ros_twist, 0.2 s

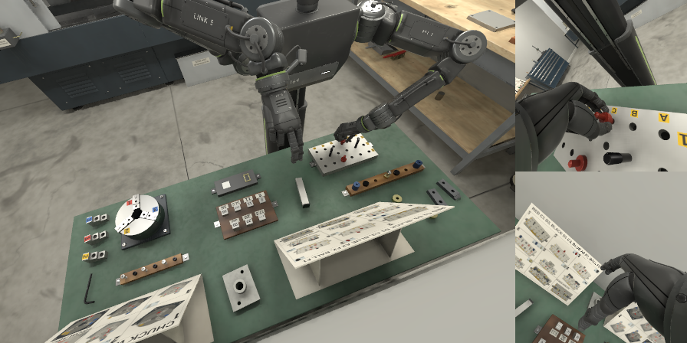R 447 -227 427, 0 0 -100, 100 0 0, 81, tips 13 -11 103, 20 89 104, 5 90 105, -8 33 56, -18 32 51. L 230 130 53, 0 0 -100, 71 71 0, 15, tips 12 -25 104, 20 -51 105, 5 -53 105, -9 -36 47, -18 -35 43. Base. Camera 758 -368 815, -55 11 -83, 32 94 -8

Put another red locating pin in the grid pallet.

right_twist: {linear: {x: 0.000, y: 0.000, z: 0.000}, angular: {x: 0.00, y: 0.00, z: 0.00}}
right_gripper: {position: 0.081}
right_thumb: {thumb_x: 0.000, thumb_y: 0.000, thumb_z: 0.000}
right_index: {index_x: 0.000, index_y: 0.000, index_z: 0.000}
right_middle: {middle_x: 0.000, middle_y: 0.000, middle_z: 0.000}
right_ring: {ring_x: 0.000, ring_y: 0.000, ring_z: 0.000}
right_little: {little_x: 0.000, little_y: 0.000, little_z: 0.000}
left_twist: {linear: {x: -0.001, y: -0.001, z: -0.011}, angular: {x: 0.00, y: 0.00, z: 0.00}}
left_gripper: {position: 0.000}
left_thumb: {thumb_x: 0.000, thumb_y: 0.000, thumb_z: 0.000}
left_index: {index_x: 0.000, index_y: 0.000, index_z: 0.000}
left_middle: {middle_x: 0.000, middle_y: 0.000, middle_z: 0.000}
left_ring: {ring_x: 0.000, ring_y: 0.000, ring_z: 0.000}
left_little: {little_x: 0.000, little_y: 0.000, little_z: 0.000}
cmd_vel: {linear: {x: 0.000, y: 0.000}, angular: {z: 0.00}}
